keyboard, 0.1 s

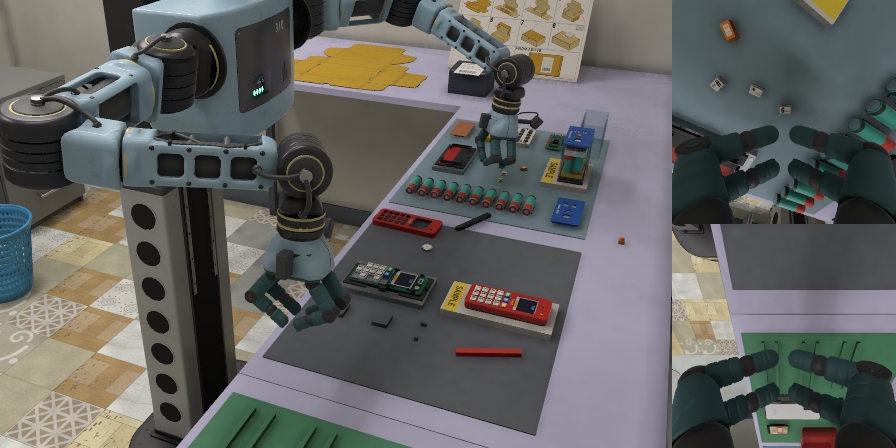R -49 564 761, -5 99 -11, 92 0 -39, 7, tips 19 -12 110, 19 12 109, -19 12 109, -19 -12 109. L 349 655 1478, -12 99 -2, 13 0 -99, 8, tips 19 12 110, 19 -12 109, -19 -12 109, -19 12 109. Base. Camera 1492, 0 48 88, 100 0 0

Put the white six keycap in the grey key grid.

L> d1 f9 x1
